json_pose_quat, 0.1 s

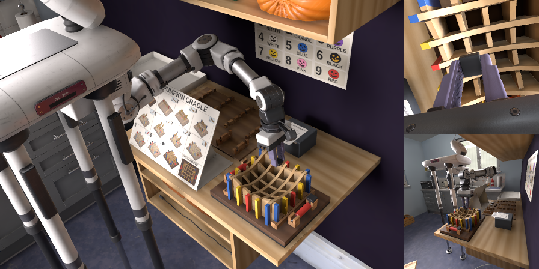R 456 -487 168, -1 -14 -99, -100 6 0, 23. Base. Camera -325 -1027 1034, 52 59 -62, 68 -72 -11
{"arm": {"position": [0.456, -0.487, 0.168], "rotation": [0.049, 0.684, -0.726, 0.047], "gripper": 0.023}, "base": [0.000, 0.000, 0.000]}

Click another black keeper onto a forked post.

{"arm": {"position": [0.422, -0.532, 0.168], "rotation": [0.051, 0.684, -0.726, 0.049], "gripper": 0.000}}
